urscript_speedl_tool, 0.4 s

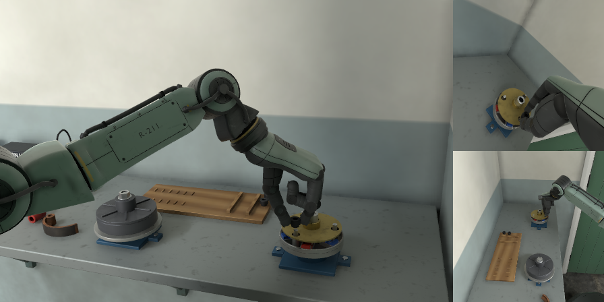R 100 389 734, 3 100 0, 100 -3 -3, 5, tips 19 39 149, 21 72 151, 8 54 78, -14 51 69. Base. Camera 493, -2 34 94, 100 5 0

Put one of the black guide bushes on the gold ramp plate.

speedl(in_tool([0.000, 0.003, 0.001, 0.00, 0.00, 0.00]), a=5)
rq_move(255)
set_thumb([0.000, 0.000, 0.000])
set_index([0.000, 0.000, 0.000])
set_middle([0.000, 0.000, 0.000])
set_ring([0.000, 0.000, 0.000])
set_base([0.000, 0.000, 0.000])
